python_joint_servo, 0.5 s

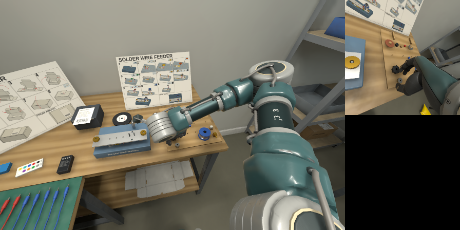R joints 101 56 -117 133 56 -99 136, 425 -226 64, 0 0 -100, 55 -84 0, 33, tips 15 23 124, 24 71 126, 6 71 126, -10 41 66, -21 39 60. Torso joints 607. Base. Head -31 44. Camera 123 -47 552, 61 -37 -70, -52 -86 0
arm.servo_j([1.765, 0.971, -2.045, 2.321, 0.973, -1.734, 2.367])
arm.gripper.move(0.033)
arm.move_thumb(0.015, 0.023, 0.124)
arm.move_index(0.024, 0.071, 0.126)
arm.move_middle(0.006, 0.071, 0.126)
arm.move_ring(-0.010, 0.041, 0.066)
arm.move_little(-0.021, 0.039, 0.060)
torso.move(0.607)
base.move(0.000, 0.000, 0.000)
head.move(-0.542, 0.768)

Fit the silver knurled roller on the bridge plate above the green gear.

arm.servo_j([1.743, 1.047, -2.098, 2.357, 0.889, -1.706, 2.351])
arm.move_middle(0.006, 0.071, 0.125)
arm.move_little(-0.022, 0.039, 0.059)
torso.move(0.608)
head.move(-0.541, 0.769)
